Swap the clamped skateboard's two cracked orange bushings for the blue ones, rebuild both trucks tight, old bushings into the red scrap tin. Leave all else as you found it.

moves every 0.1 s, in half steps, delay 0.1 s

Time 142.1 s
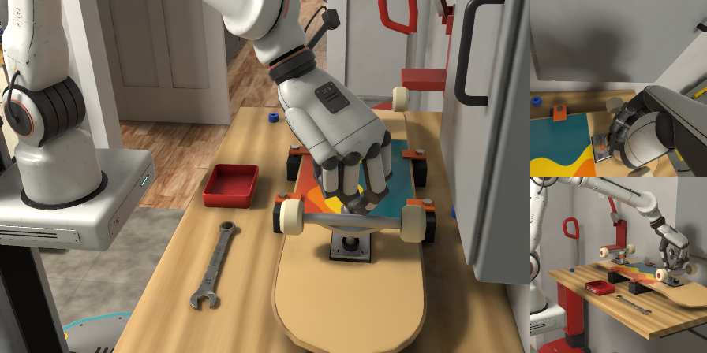C530 R528610422507598516568507427012t521550676i533583678m509583678r486557592l470556583e412515483

R498500501500460489500t500507499i500497500m499495498r499501497l500500498
R498500501500460489500t500508498i500497499m499495498l500500498
R498500501500458489500
R498500501500456489500t501510497i499496499m500493497r500500498
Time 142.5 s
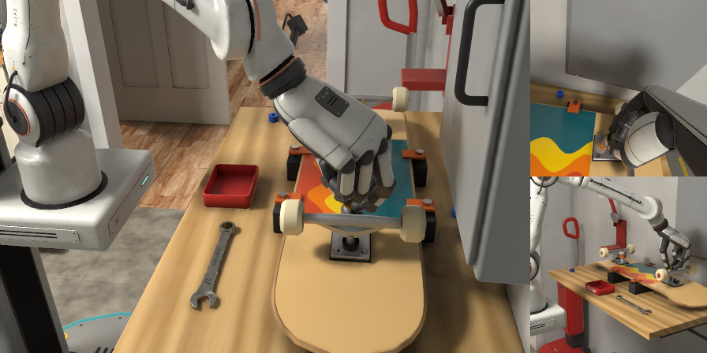C530 R528610422508598517587501451010t522551676i533582678m508583678r486558589l470556581e412515480

R500500500500452489500
R500498500499448487500t500511497i499496499m500492497l500500498
R500500500501442487500t501513496i499496498r500501498
R500500500500434485500
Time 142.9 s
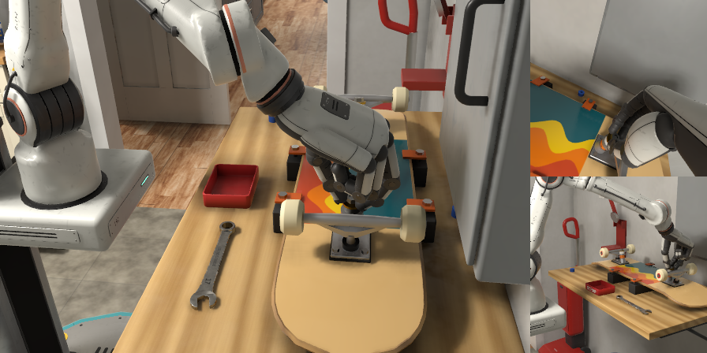C530 R528610421509598519599494485009t522551676i533581677m509582678r486558587l469556579e415517474

R500500500500428485500t501515495i499495498m500491496l501501499
R500498500500424485500t501516495r500501499l501501499
R500498500500422485500t501517495i499494499m500491496r500501498l501501499
R500498500499420483500t501518494i499494498m500490495l500500498
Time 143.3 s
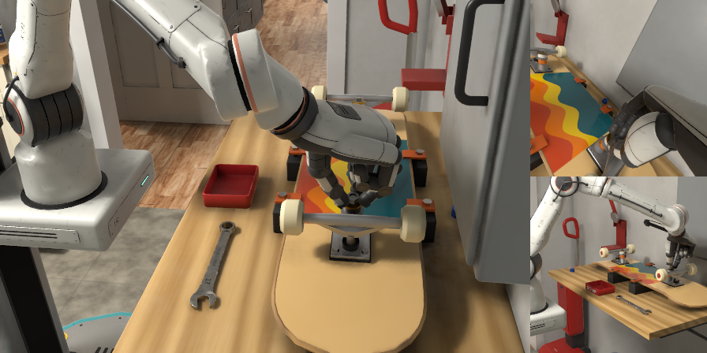C530 R528610421509597522588482543009t522551676i533580677m509582678r486559585l470557577e428527458

R500498500500422485500
R501498502501426487500t501520493i499493497m499489495r500500498l500500499
R501498502500434489500t501521493r500501498l501501499
R501498502500456496500t500522492i498492497r500501498l501501498
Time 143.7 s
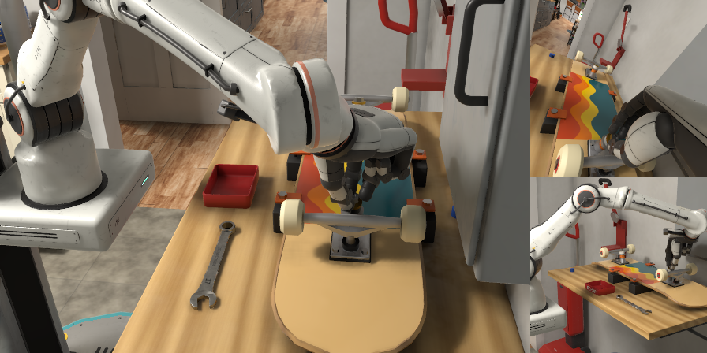C530 R528610421509597524554475580008t522551676i534580677m509582678r486559584l469557576e438539449

Rm500489494r499501498
Rt500522492i497490497r499501498l500501498
R498498505501500502500
hold
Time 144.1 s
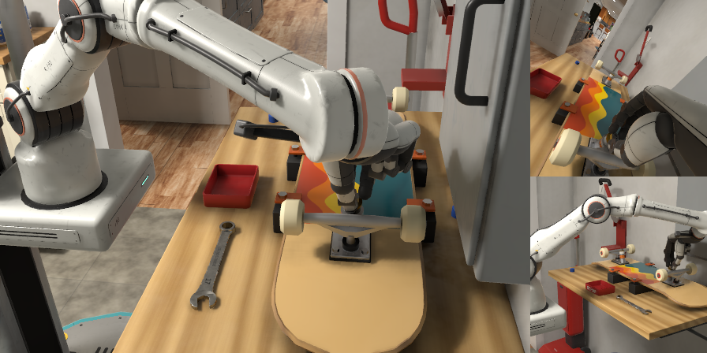C530 R528610421507596526537474589007t522552676i534580677m508581678r485561581l469559573e443546445

Ri498491497m500489495r500500499
Rt500517494i498493497m500491496
R499498503499502503500t500507498i499498499m500497498
R499496503500506504500t500499500i500501500m500501500r500500501
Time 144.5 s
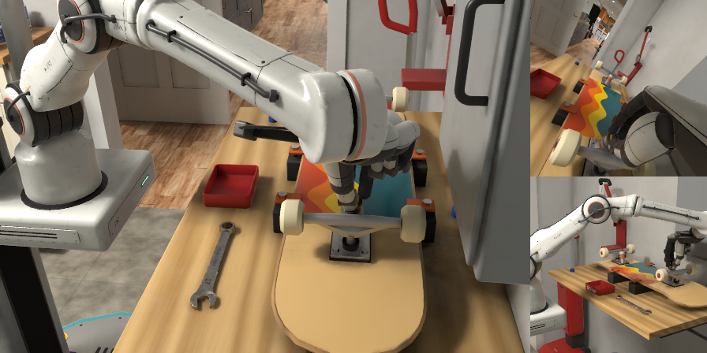C530 R528610421507596526537473589008t522552676i533580677m509582678r486561580l469559573e443546445

R497496503500512504500t500499500i500501500
R497496503500520504500t500499500i500502500m500502500
R497498503500540509500t500499500i500502500m500503500
R496498502502562514500t501498500i500503500m500504500
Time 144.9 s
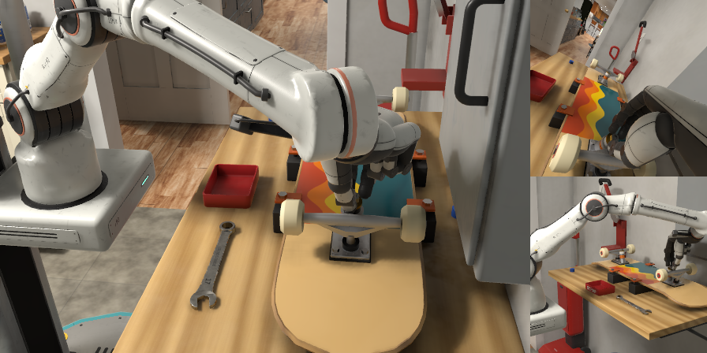C530 R528610421507596526546474585012t521549676i534582678m509583678r486561581l469559573e441543446

R494496502500574515500t501498499
R495498504500578515500
R495498504500580515500i500501500l500500501
R495498504500580515500
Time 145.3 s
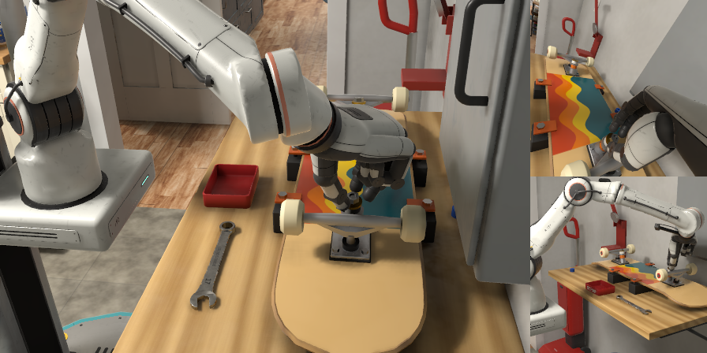C530 R528610421507597524584481551018t522546676i534585678m509587678r486561581l469559573e429529456

R495496504499576513500
R495496504499572513500t500500501r501498503l500499502
R495496504499564513500i500501500r501498506l501497506
R497498503497554512500r500500506l501498504
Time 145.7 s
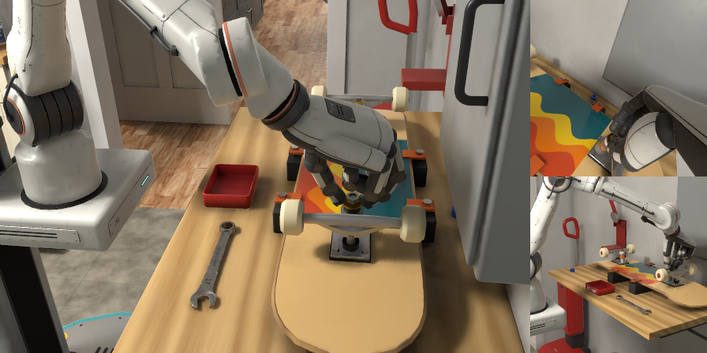C530 R528610421509597522599493491018t522546676i534586678m509587678r486559583l468558575e416517473

R499498503497548512500r499500505
R499498503498546512500t499500500l501498504
R499498503498544510500r500500503
R498498501498544510500r500500503l501499504
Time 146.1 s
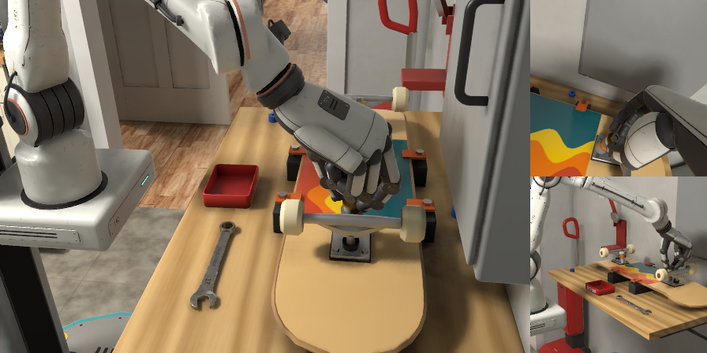C530 R528610422508598519590501456019t521546676i534586678m509587678r486559589l470555581e412515479

R498498501498542510500
R499498503500542509500r500499502l500500502
R499498503500544511500l500500502
R500498500498544512500r500499501
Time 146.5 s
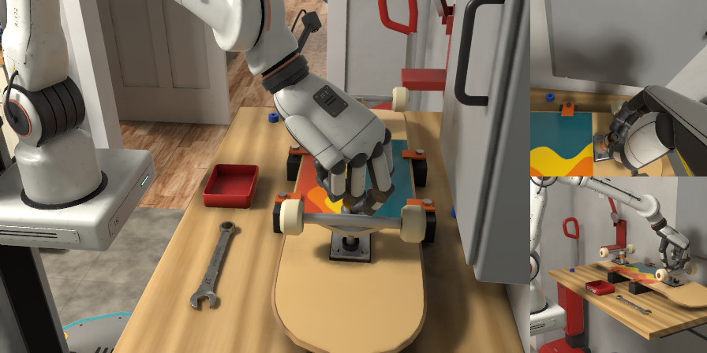C530 R528610422508598518574506433019t521546676i534586678m509587678r486559592l470555583e411515482

R500498500498544512500r500499501
R499496498497530508500m500501500
R499498498498514505500
Rm500502500
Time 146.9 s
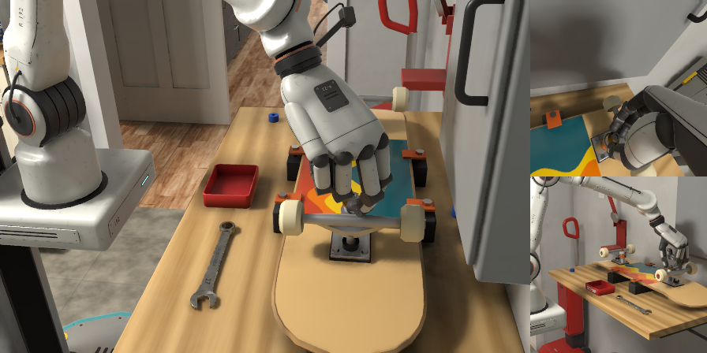C530 R528610422507598516550510414018t521546676i534586678m509586677r486557594l470555585e414515483

Rm501503501
hold
hold
Rm500503501
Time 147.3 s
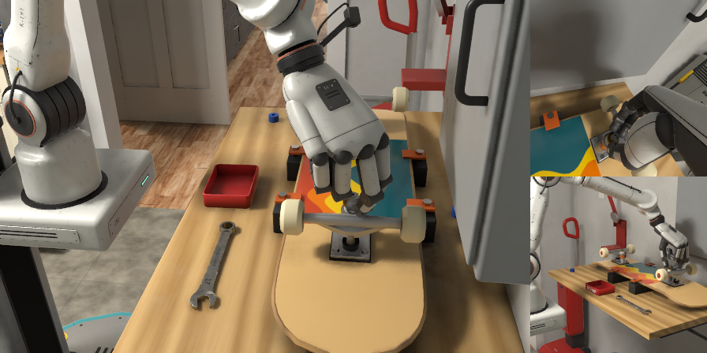C530 R528610422506599516549511414018t521546676i534586678m509586677r486557594l470555585e414515483

R497498499499498498500t500504500i500497500m500498501
R497498499499494498500m500497501
R497498499499490498500t500504500i500496500m500496500
R498500501501486497500t500499500i500496500m499500500
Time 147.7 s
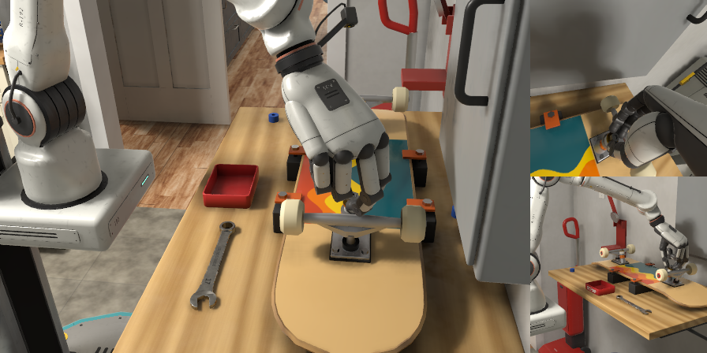C530 R528610422506599515552510415013t521549677i534584678m509584678r486557594l470555585e414515483

R498500501500480496500t500501500i500499501m500499500
R498500501499470494500t501511497i499497499m499494498r500500498l501501498
R496500502500462491500t502523492i498492496m499488495r500500496l501501496
R496500502500458489500t503531487i497487494m499484492r500500496
